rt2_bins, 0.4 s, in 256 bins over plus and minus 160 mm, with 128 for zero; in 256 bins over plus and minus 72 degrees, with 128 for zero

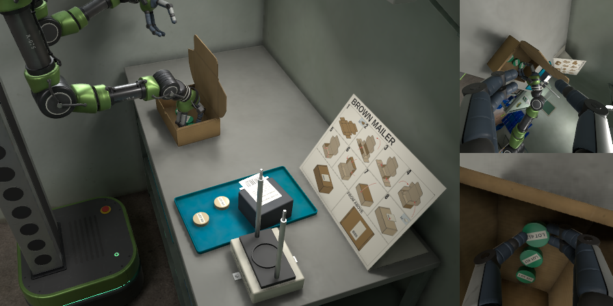R 524 -120 826, 12 3 -99, -91 -39 -12, 30, tips 0 -23 144, 12 24 146, -12 25 146. L 530 176 1075, 31 -72 -62, 60 -36 72, 60, tips 0 39 145, 12 -38 146, -12 -38 147. Base. Camera 175 -1364 1814, 28 70 -66, 93 -37 0

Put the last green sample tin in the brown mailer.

0 130 130 128 126 134 128 178 128 116 131 128 138 129 128 138 129 162 74 129 127 127 127 133 128 128 128 128 128 128 128 128 128 128 128 128
